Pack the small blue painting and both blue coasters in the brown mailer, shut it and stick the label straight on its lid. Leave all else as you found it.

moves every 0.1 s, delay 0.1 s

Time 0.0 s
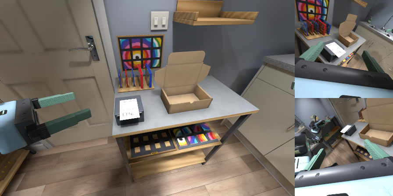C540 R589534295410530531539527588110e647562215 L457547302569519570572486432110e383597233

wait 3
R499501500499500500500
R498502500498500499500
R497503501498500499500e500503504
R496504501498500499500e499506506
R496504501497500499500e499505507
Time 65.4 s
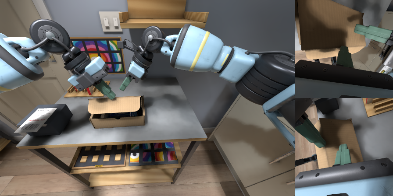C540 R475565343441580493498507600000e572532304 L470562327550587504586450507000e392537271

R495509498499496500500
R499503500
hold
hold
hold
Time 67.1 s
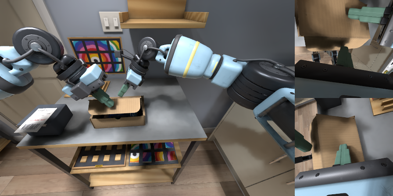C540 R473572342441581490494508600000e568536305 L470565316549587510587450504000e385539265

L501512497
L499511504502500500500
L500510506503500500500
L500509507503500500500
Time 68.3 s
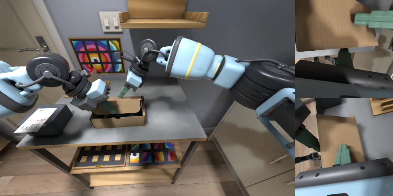C540 R473573341441581495495503600000e571536305 L470576321549585518587451497000e384545264

R500507494504499500500 L500511499
R500507494503499500500e506497499 L500509500
R500507494503500500500 L500507499
R500507494503500500500
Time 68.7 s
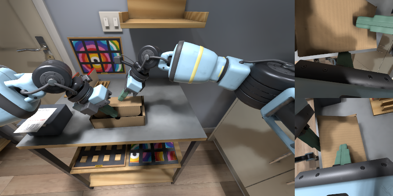C540 R473576339441581500495497600000e574535305 L470580320549585518587451498000e383547264

R500508495503499500500 L499499497
R500510495503499500500 L494494490501499499500
R500511495503500500500 L487490483501498497500
R500511495503500500500 L476493481503495492500e471502466
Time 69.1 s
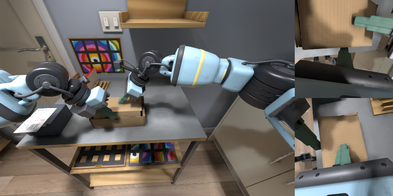C540 R473579338440580504495491599000e576536304 L467578316550584520586449498000e379547260

R500511496504499500500 L467500484504491487500e463508451
R500511497503499500500 L461503486505490485500
R500510498502500500500 L461504487505490485500
R500508499 L462503487505490484500
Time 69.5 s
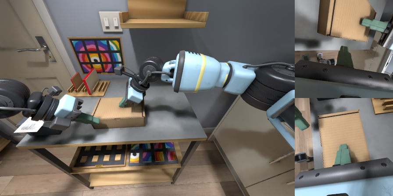C540 R473582337440580507494487599000e577537304 L454578311561573531576435504000e368550243

R500507499 L461503487505491484520
R500508499 L460503488505491484500
L461504488505490484500
L463503489505491485500
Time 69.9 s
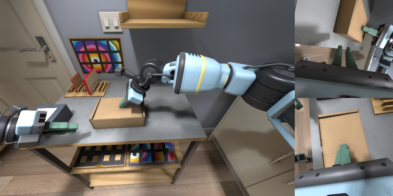C540 R473583337439579509495485599000e578537305 L437580305570554546557418508019e359552217

L464502490505491486500
L465502491505492486500
L466502492504492487500
L466501493504492487500
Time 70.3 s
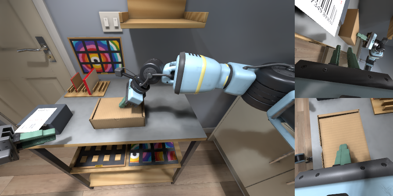C540 R473583337439579509495485599000e578537305 L419581300572534560536407509020e358545195

L463500494505491486500
Re498502500 L459499495506490485500e503497481
L456498496506490485500
L456498497506490485500
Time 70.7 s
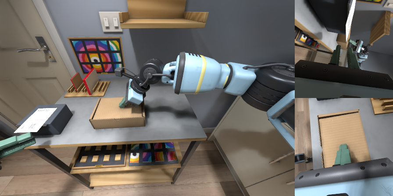C540 R473583337439579509495485599000e578537305 L404581297569517571518402506020e359542189

L462499498505491487500
L471499499504494490500
L485499500502497495500
hold
